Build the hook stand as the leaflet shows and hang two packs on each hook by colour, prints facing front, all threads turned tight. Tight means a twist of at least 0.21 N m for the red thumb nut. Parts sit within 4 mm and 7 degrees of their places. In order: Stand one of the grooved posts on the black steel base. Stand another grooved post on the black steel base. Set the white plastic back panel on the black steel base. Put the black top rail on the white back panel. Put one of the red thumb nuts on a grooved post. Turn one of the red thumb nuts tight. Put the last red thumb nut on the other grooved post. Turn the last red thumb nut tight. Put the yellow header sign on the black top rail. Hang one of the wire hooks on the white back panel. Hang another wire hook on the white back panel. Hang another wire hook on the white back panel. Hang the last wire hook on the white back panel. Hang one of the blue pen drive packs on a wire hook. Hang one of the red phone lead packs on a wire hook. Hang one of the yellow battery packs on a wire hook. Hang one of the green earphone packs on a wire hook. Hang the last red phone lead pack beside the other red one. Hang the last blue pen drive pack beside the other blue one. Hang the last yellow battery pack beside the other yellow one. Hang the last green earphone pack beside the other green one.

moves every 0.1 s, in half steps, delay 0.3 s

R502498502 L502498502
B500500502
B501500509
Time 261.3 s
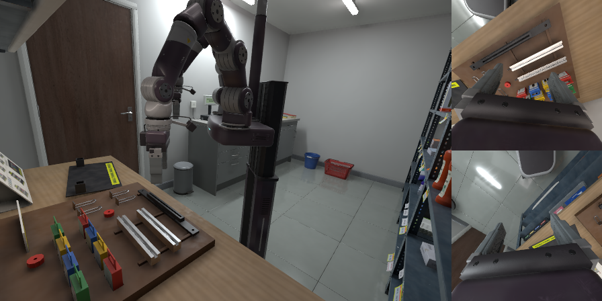C516 R436537529500600500516500401094e480430544 L458560385500600500517500401094e483447418

B502500517
R500500502 L500498502 B503501526
B503501534
B504501541
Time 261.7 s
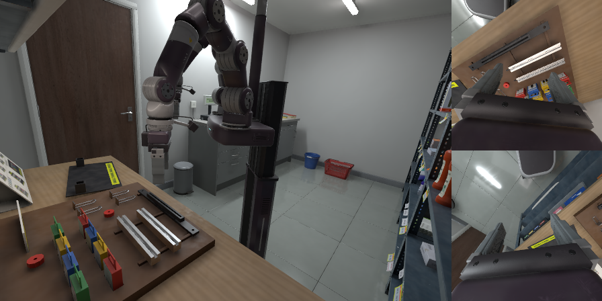C516 R436537528500600500518500402094e480430543 L461560383500600500519500402094e484447417

B505501548
B505502555
B506502561
B506502567
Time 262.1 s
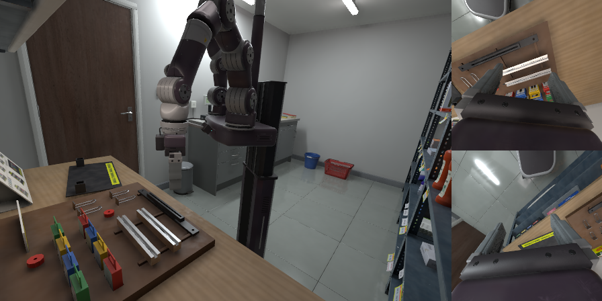C516 R432537517500600500529500404094e475430539 L473560377500600500530500405094e491447414

B507502571
B507502575
B507502577
B508502581
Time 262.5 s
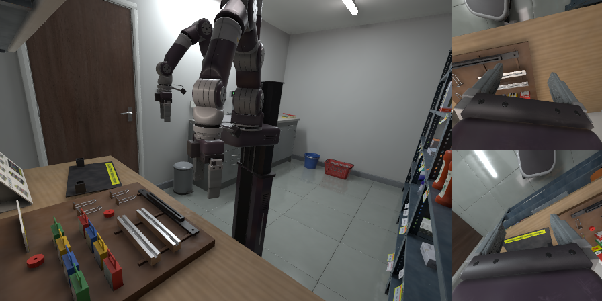C516 R429538499500600500547500412094e467430528 L496560369500600500548500412094e507447409

B508502581
B508502582
B508502580
B507502578
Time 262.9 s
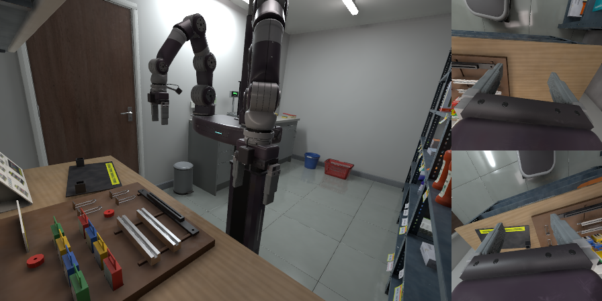C516 R430537476500600500567500426094e460430514 L527560366500600500568500426094e527447407

B507502575
B507502572
B507502568
B506502562
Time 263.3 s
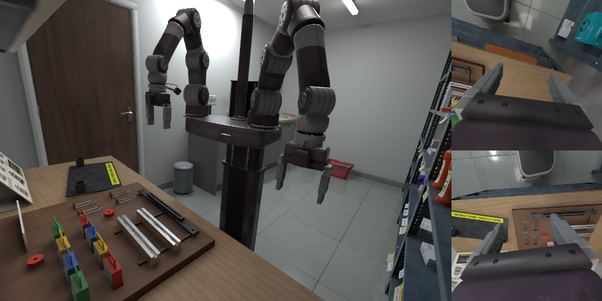C516 R438538451500600500584500446094e456430493 L560560371500600500585500447094e552447412

B505502556
B505501548
B504501542
B503501535
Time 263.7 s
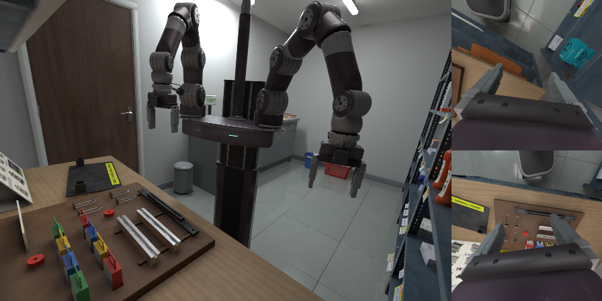C516 R447538434500600500593500464094e457430480 L583560380500600500594500465094e567447418

B503501527
B502500517
B501500509
hold
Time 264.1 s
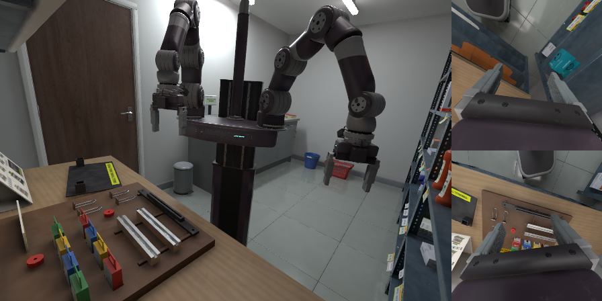C516 R454537426500600500597500474094e459430472 L595560387500600500597500475094e575447423

hold
hold
hold
R498500502
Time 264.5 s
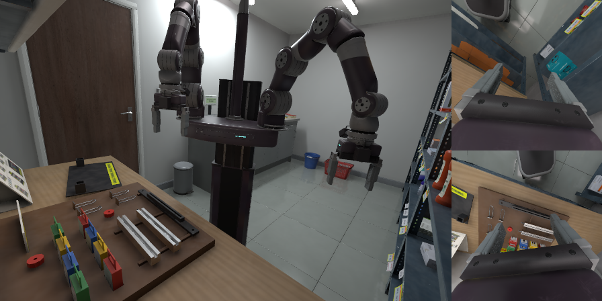C516 R455538425500600500597500476094e459430471 L597560388500600500597500477094e576447424

R498508502e500510500 L498508502e500510500
R498522502e500524500 L498522502e500524500
R498538502e500536498 L498536502e500538500
R498548502e499544494 L498546502e503546495
R498548502e499544494 L500548500e503546495
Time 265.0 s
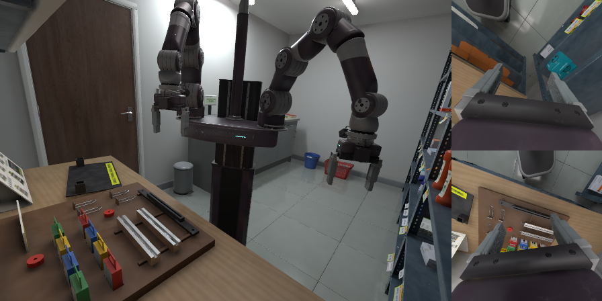C516 R455539425500600500597500476094e459432471 L597562388500600500597500477094e576449424

R500542502e500542498 L500542502e502544498
R500540502e500542500 L498540502e500542500
R498540502e500542500 L498538502e500540500
R498536502e501540504 L498534502e498538502
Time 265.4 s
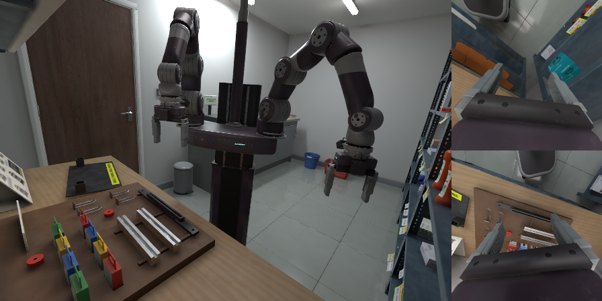C516 R455548425500600500597500476094e459439470 L597571388500600500597500477094e577457423

R498524502e501536512 L498524502e495532507
hold
hold
R498500502
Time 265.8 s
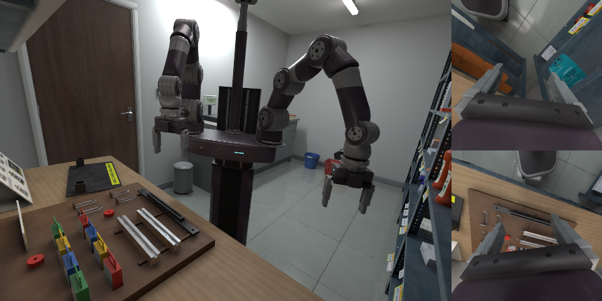C516 R455558425500600500597500476094e459450471 L597581388500600500597500477094e576468424

hold
hold
hold
R491502496498498502500
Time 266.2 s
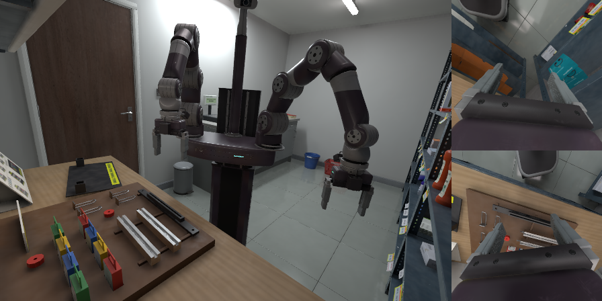C516 R455559425500600500597500476094e459451471 L597581388500600500597500477094e576468424

R477506481494496508500
R458510460487490515500
R443514437480484521500
R434516417475478524500
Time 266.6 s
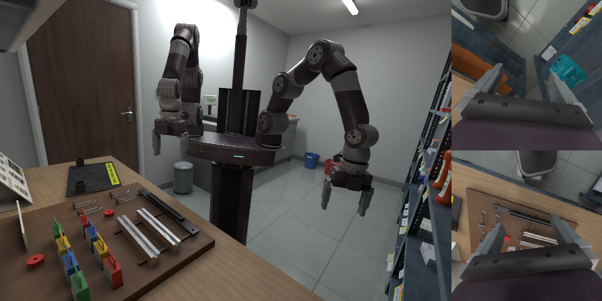C516 R454559424498600499597501477094e459451470 L597581388500600500597500477094e576468424

R434518400471472525500
R444518390468464522500
R462522386465456516500
R483526389465450508500
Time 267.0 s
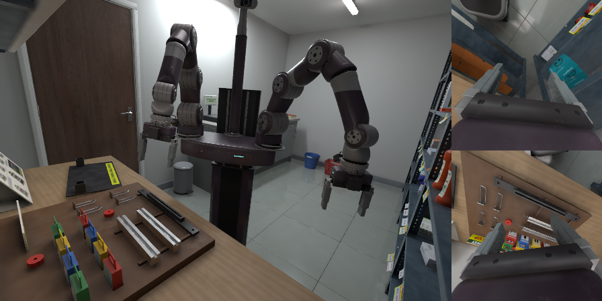C516 R443562411486598486598512487094e457454463 L597581388500600500597500477094e576468424

R507530406471446498500e471540445
R527538428477444491500e468544450
R545546455486442483500e468548456
R553546482491444479500e467548462
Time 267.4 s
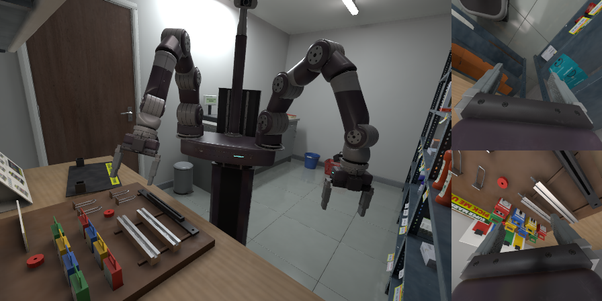C516 R436569383487589456596523518094e451464447 L597581388500600500597500477094e576468424

R553546508499450476500e470544466
R548542524503458477500e471542474
R538534530506466480500e478536483 Le498500500
R527524529507474486500e483526487
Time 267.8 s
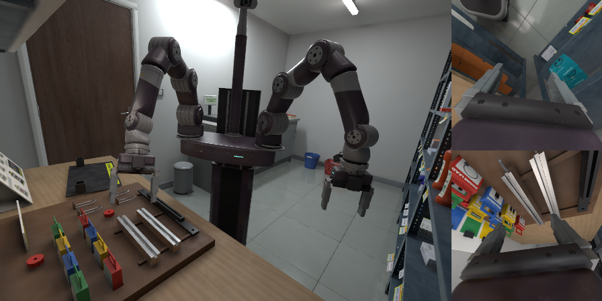C516 R444578375514585449585517551094e446471440 L597581388500600500597500477094e576468424

R517514523506484490500
R507504511
R501500504500498498500
hold
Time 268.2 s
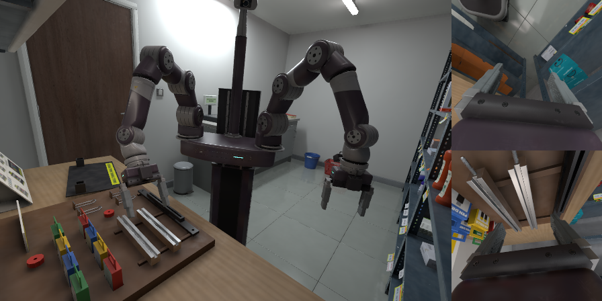C516 R453586380538583460570503572094e441479435 L597581388500600500597500477094e576468425

hold
hold
hold
hold
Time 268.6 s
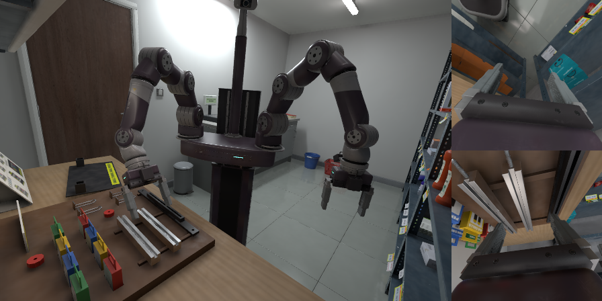C516 R453587381541583462568501574094e441480435 L597581388500600500597500477094e576468424

R499498504
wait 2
R498498502500500500460
R498498502500500500460
R500498502500500500460
R500498502500500500484
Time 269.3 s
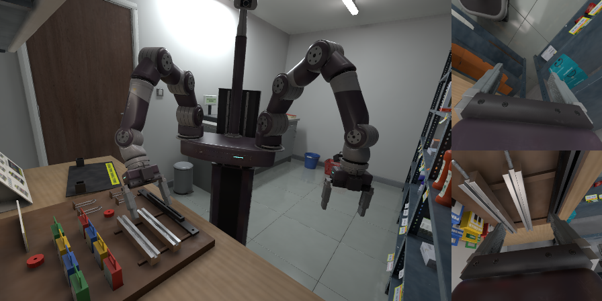C516 R453587381541583462568501574094e441480435 L597581388500600500597500477094e576468424

hold
hold
hold
hold
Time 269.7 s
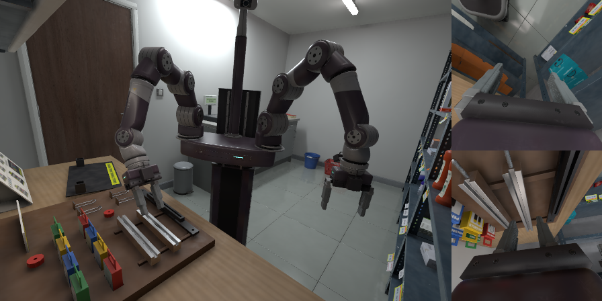C516 R453587381541583462568501574040e441479435 L597581388500600500597500477094e576468424

R508516492
R516532480
R517534478500502498500
R516530482
R515528486
R512524491
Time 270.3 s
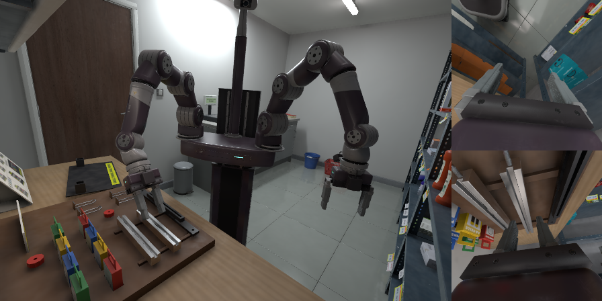C516 R455591379541583462567500574040e441483432 L597581388500600500597500477094e576468424

R507514496
hold
hold
R498498500498500500460
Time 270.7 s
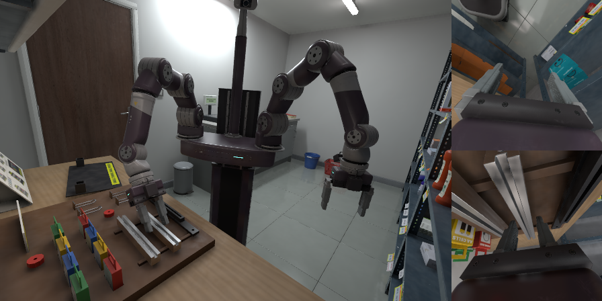C516 R459597375542583462568500573040e443489428 L597581388500600500597500477094e576468425

hold
R498498502500500500500
hold
hold
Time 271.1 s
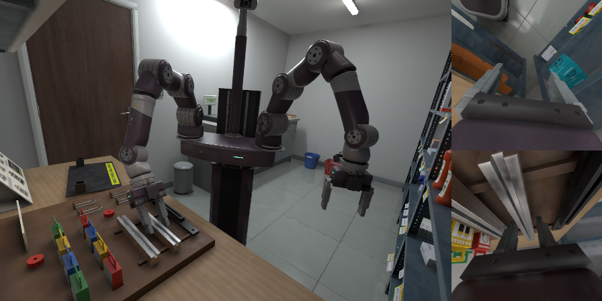C516 R459598375541582461568500573038e443489427 L597581388500600500597500477094e576468424

hold
R498476502
R498454502
R500444502500498500500
R497444507498494500500
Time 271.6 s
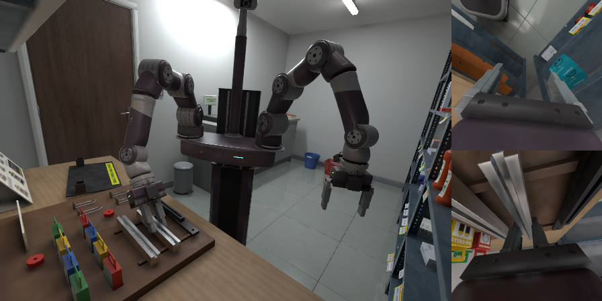C516 R459597375542582461568500573024e443489427 L597581388500600500597500477094e576468424

R484442520487474505500
R467442536476450510500
R450440550463432517500
R437436557451424521500
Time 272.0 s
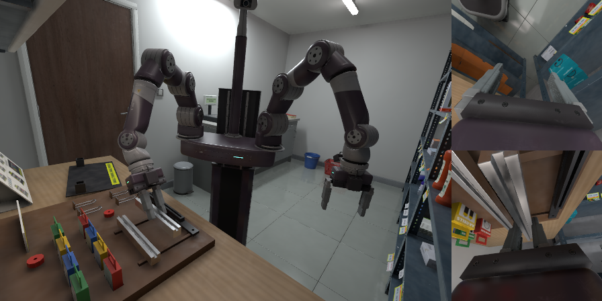C516 R458584377543582461562505579024e443479434 L597581388500600500597500477094e576468424

R428436561445422527500
R421442561441424530500
R417446558440426534500
R410452557437430537500
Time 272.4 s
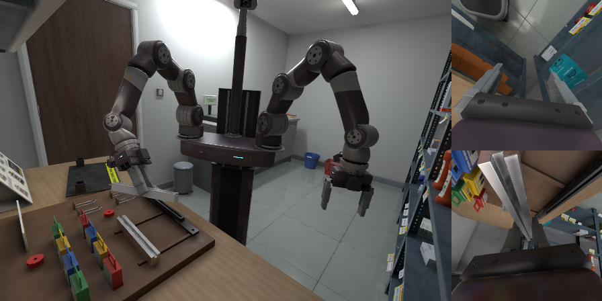C516 R446572386551577461517536592024e437473443 L597581388500600500597500477094e576468424

R404460557436436541500
R398466558436438543500
R394472559438442545500
R394482557439448547500
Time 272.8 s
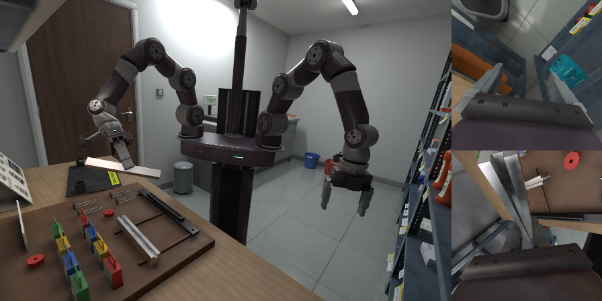C516 R425561400553571453452570552024e427469458 L597581388500600500597500477094e576468424

R392490559441454546500
R392496559447458545500
R393504561452462544500
R395512563456466543500
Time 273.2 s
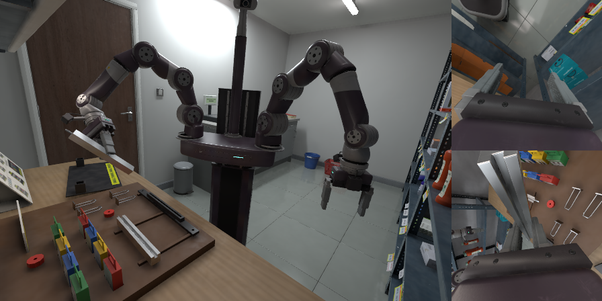C516 R404556411551566445421561501024e420471465 L597581388500600500597500477094e576468424

R398522564461472537500
R400528566467474534500
R408532564472478529500
R419536559477482524500
